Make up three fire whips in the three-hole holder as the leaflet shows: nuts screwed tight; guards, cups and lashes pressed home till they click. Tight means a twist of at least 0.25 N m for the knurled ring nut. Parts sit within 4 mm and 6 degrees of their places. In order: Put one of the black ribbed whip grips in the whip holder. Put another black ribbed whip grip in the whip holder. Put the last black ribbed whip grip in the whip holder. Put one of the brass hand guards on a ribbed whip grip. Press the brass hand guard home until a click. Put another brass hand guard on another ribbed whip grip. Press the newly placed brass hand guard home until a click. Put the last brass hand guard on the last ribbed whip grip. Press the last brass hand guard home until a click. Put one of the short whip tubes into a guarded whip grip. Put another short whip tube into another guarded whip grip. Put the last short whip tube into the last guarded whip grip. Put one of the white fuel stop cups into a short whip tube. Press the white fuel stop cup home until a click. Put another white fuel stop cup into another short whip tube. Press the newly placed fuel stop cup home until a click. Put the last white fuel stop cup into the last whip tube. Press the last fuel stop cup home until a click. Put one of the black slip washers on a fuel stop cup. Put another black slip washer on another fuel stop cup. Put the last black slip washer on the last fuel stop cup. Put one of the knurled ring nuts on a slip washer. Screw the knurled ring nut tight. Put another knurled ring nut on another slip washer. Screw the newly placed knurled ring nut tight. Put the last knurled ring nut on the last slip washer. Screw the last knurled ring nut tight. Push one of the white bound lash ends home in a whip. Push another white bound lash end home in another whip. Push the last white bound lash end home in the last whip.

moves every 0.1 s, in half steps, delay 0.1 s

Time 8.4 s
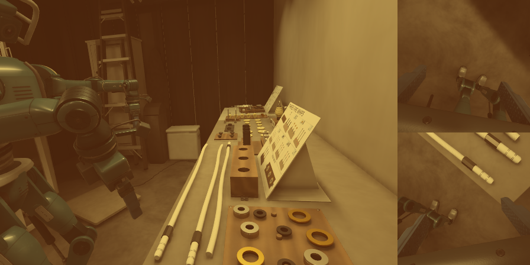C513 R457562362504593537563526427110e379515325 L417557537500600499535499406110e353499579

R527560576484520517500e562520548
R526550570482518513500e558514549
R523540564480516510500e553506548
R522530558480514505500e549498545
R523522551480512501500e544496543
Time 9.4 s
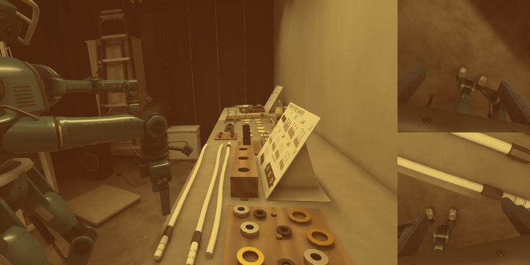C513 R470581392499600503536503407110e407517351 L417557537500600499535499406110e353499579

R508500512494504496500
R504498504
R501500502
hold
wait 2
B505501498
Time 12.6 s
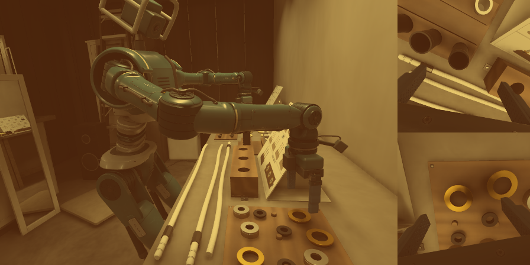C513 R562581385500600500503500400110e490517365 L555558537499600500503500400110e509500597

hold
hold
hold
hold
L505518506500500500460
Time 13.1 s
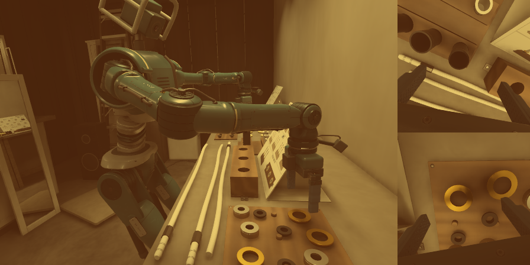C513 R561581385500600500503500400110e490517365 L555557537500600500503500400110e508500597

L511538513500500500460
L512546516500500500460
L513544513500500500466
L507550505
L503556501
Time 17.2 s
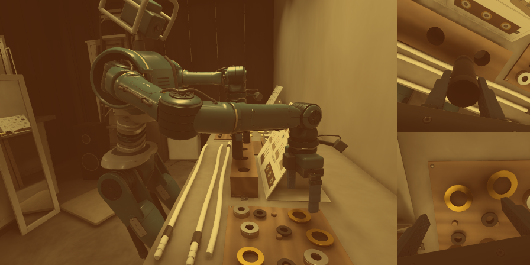C513 R561581385500600500503500400110e490517365 L529555446499600500503500400039e537501524

L489506461
L496502484
hold
L501500502
hold
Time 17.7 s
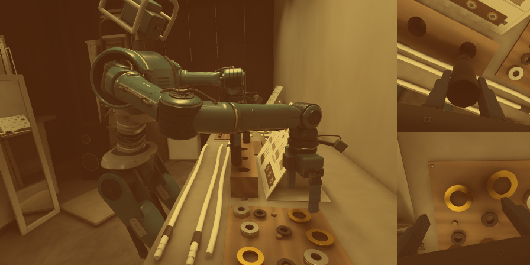C513 R561581385500600500503500400110e490517365 L527556439500600500502500400039e535502514

L504500500
L515502499
L523506497
L527510496
L522512496
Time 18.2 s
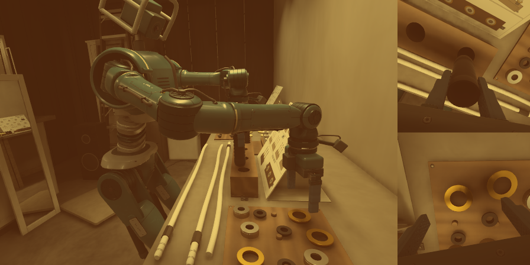C513 R561581385500600500503500400110e490517365 L531557439500600500502500400039e535502514

L513514498
L504518500
L503520501
L503526501
L500536500
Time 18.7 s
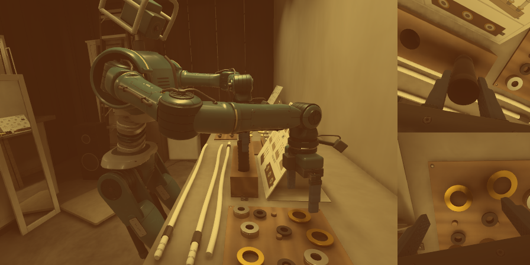C513 R561581385500600500503500400110e490517365 L533562438500600500502500400039e535504514

L503548501
L503556501
L503554501
L503544501
L503528501
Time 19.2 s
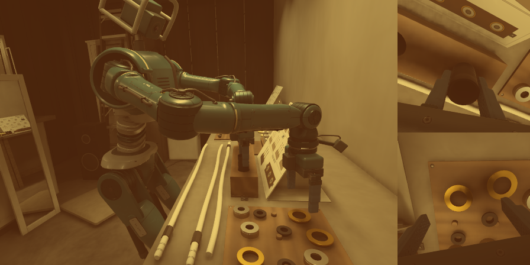C513 R561581385500600500503500400110e490517365 L533576438499600500502500400039e534511514

L503512501
hold
hold
L503510501502500499523
hold
hold
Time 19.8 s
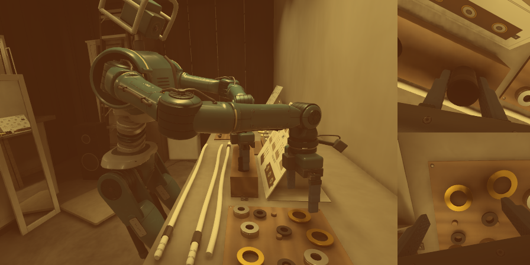C513 R561581385500600500503500400110e490517365 L534578438499600500502500400047e533512513

hold
hold
hold
L500492500
L500478500
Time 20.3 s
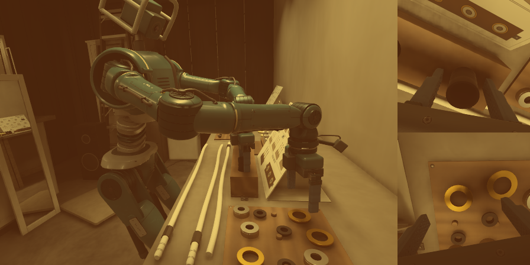C513 R561581385500600500503500400110e490517365 L533578438500600500502500400062e533512513

L500464500
L500456500
L501454511
L505454529
L511456553
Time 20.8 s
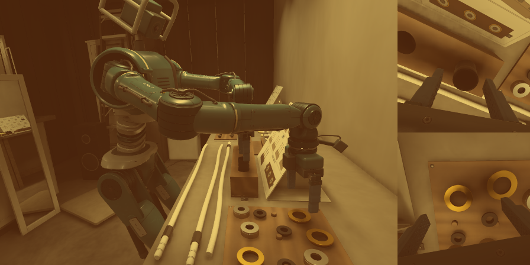C513 R561581385500600500503500400110e490517365 L534567440500600500502500400062e535508515

L517462579
L519472593
L522480598
L521488601
L519494602
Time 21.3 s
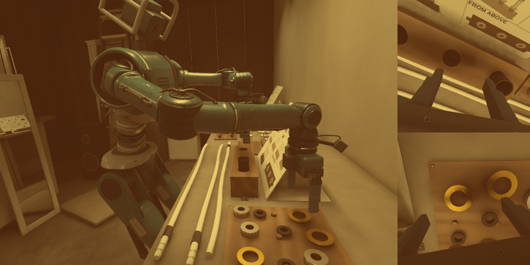C513 R561581385500600500503500400110e490517365 L539559463500600500502500400062e538503536

L519496602
L520500599499500503500
L520504599
L521506601
L520506599
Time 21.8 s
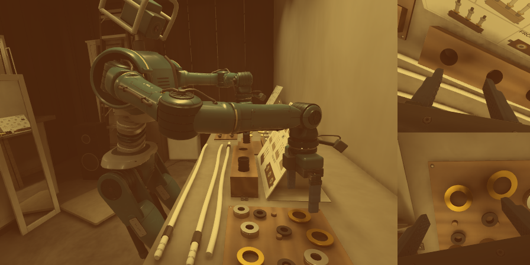C513 R561581385500600500503500400110e490517365 L545559492500600499502499400062e533502564

L520506599
L520506599
L520508599e448492571
L520510599e448490562
L523508600500498500500
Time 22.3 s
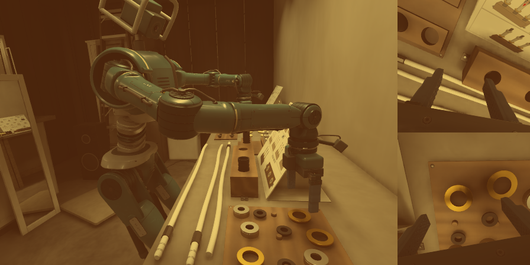C513 R561580385500600500503500400110e490516365 L552561522500600500502500400062e516501589

L523508600
L520508599500500500500
L521508597
L521506592
L518504576
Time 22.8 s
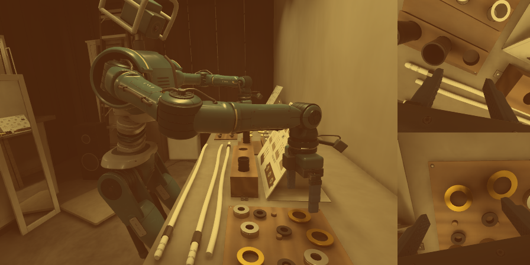C513 R561581385500600500503500400110e490517365 L557563547500600500502500400062e505500599

L511502550
L507502528
hold
L499500503
hold
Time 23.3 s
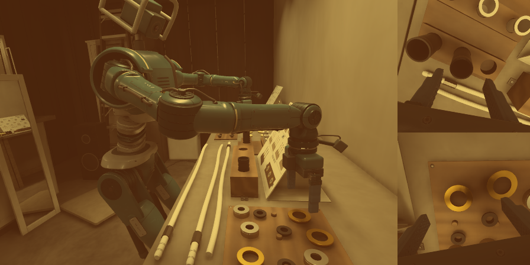C513 R561581385500600500503500400110e490516365 L559564557500600500502500400062e500500603

L500500500
L504508503
L508522507
L509538509
L506550504
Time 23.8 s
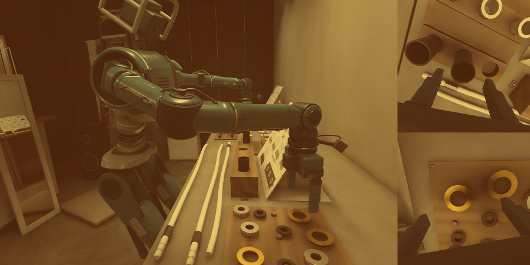C513 R561581385500600500503500400110e490516365 L560567558500600500502500400062e500500603

L503552501499500498500
L500544500
L500530500
hold
L500502500
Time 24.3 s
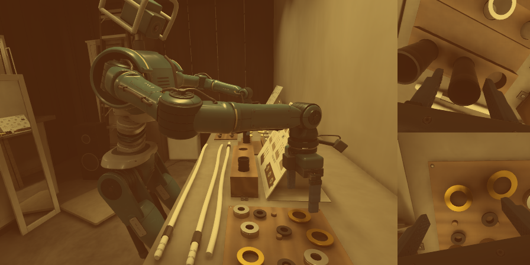C513 R561581385500600500503500400110e490516365 L561578559500600500502500400062e501504602

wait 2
L500500500500500500460
L500500500500500500460
L500500500500500500460
L500500500500500500460
L500500500500500500460
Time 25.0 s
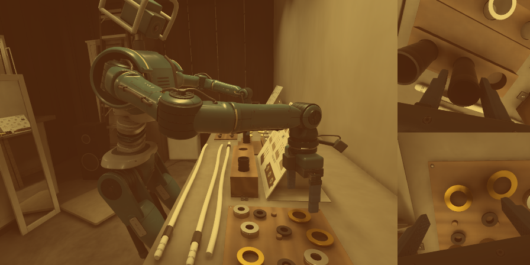C513 R561581385500600500503500400110e490516365 L561578559500600500502500400043e501504602

L500500500500500500490
L500490500500500500490
L500476500500500500490
L500460500e497482504
L500452500
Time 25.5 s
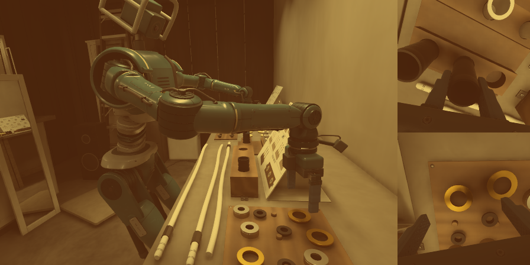C513 R561581385500600500503500400110e490516365 L561576559500600500502500400039e501503602

L495454485
L483462457
L477466431
L472470411
L467472402501500502500
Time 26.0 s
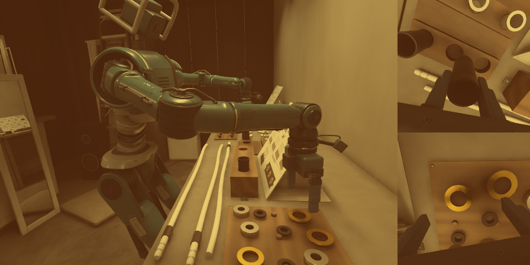C513 R561581385500600500503500400110e490516365 L558564550501600500502500400039e502500601

L466472401
L468472400e551492459
L468474400
L468478400
L468480400
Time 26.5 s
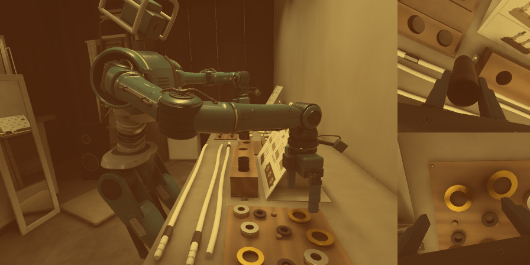C513 R561581385500600500503500400110e490517365 L548556520500600500502500400039e519499587

L468482400500500500500
L467486398
L467494398
L467502398500500500500e543498407
L469510397e537500399
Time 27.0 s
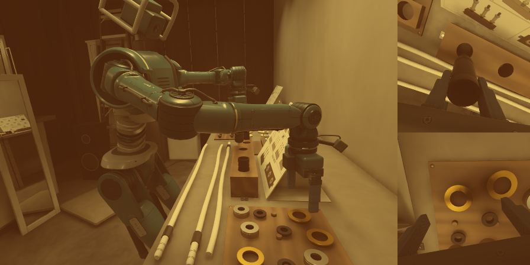C513 R561580385500600500503500400110e490517365 L539553494500600500502500400039e531499569

L471516401e528506403
L474516417
L480512438
L487506464
L496502487
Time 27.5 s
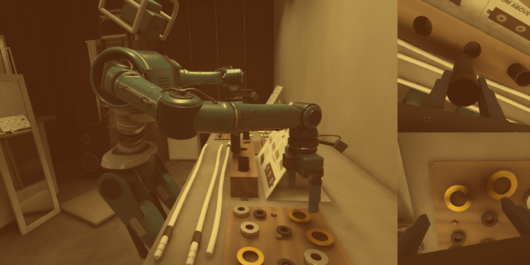C513 R561581385500600500503500400110e490517365 L531556469500600500502500400039e538501544

hold
hold
L513502500
L524504499
L530508498
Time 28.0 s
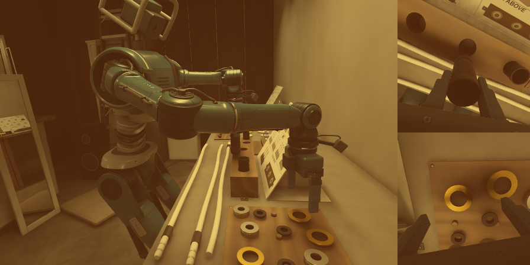C513 R561581385500600500503500400110e490517365 L533557468500600500503500400039e538501544

L533510499
L524514499
L511516499501500497500
L504518500
L500522500
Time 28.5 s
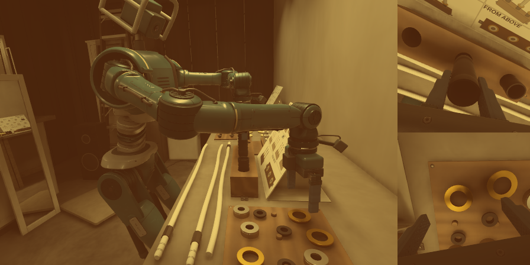C513 R561581385500600500503500400110e490517365 L539560468500600500503500400039e538502543

L500532500
L500542500
L502552499
L502556499
L502548499
